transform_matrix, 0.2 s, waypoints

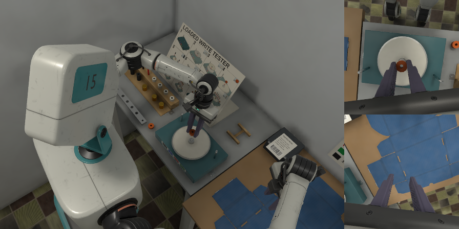R 497 -349 1040, 1 1 -100, -43 -90 -1, 40. L 457 38 960, -20 -7 -98, -32 95 0, 25. Base. Camera 41 -422 1997, 31 46 -83, 85 -53 2
right matrix: 0.901 -0.434 0.005 0.497 -0.434 -0.901 0.008 -0.349 0.001 -0.009 -1.000 1.040; gripper: 0.040
left matrix: -0.926 -0.323 -0.196 0.457 -0.316 0.946 -0.069 0.038 0.208 -0.002 -0.978 0.960; gripper: 0.025
base: 0.000 0.000 0.000

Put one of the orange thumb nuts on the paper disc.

right matrix: 0.901 -0.434 0.005 0.496 -0.434 -0.901 0.008 -0.349 0.001 -0.009 -1.000 1.041
left matrix: -0.922 -0.337 -0.192 0.457 -0.330 0.942 -0.068 0.038 0.203 0.001 -0.979 0.940; gripper: 0.000
